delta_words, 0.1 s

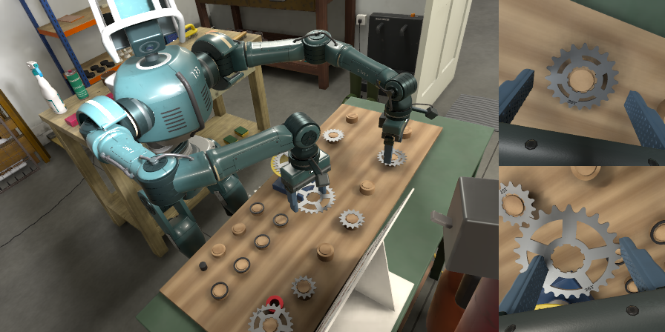R 41 636 593, 1 100 1, -85 1 -53, 78. L 320 706 818, 0 100 0, -54 0 -84, 98. Base. Camera 774, -11 65 75, 99 17 0

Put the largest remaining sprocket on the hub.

R left 6 up 26 away 48 tipaway 0 close 7 L right 0 B500500500
